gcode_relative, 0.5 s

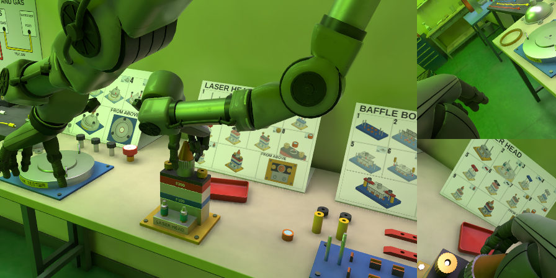R 441 -324 172, 1 1 -100, -14 -99 -1, 56, tips 15 11 125, 24 82 126, 5 82 125, -11 40 66, -27 38 60. L 630 -54 203, 0 0 -100, -100 0 0, 96, tips 15 12 123, 26 -105 124, 5 -106 125, -16 -106 122, -40 -102 103. Base. Camera 33 433 578, 39 -84 -38, -90 -43 4

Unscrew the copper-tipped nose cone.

T1 G91 G1 X-0.2 Y-0.1 Z0.9 A0.3 B0.3 C-36.9 S44.6
T1 M100 (thumb) -0.4 7.6 0.0
T1 M100 (index) -1.4 -7.8 0.0
T1 M100 (middle) 0.0 -7.1 0.0
